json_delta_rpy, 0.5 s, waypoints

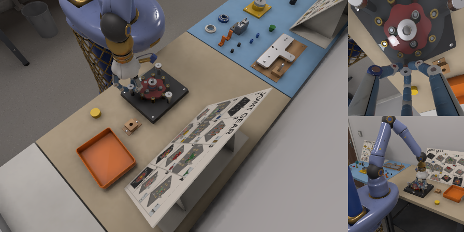R 336 -190 923, -1 0 -100, 52 -86 -1, 18, tips 0 -16 145, 14 5 145, -15 13 146. Base. Camera 736 -418 1517, -30 37 -88, 73 68 3

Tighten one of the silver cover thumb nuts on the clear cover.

{"arm": {"position": {"x": -1.5, "y": -1.4, "z": 0.0}, "rotation": {"roll": -0.1, "pitch": 0.0, "yaw": -16.4}, "thumb": {"thumb_x": 0.0, "thumb_y": 25.1, "thumb_z": -15.1}, "index": {"index_x": -34.3, "index_y": -4.9, "index_z": -21.4}, "middle": {"middle_x": 27.5, "middle_y": -33.3, "middle_z": -29.2}}, "base": {"forward": -0.1, "left": -0.1, "turn_left": 0.0}}
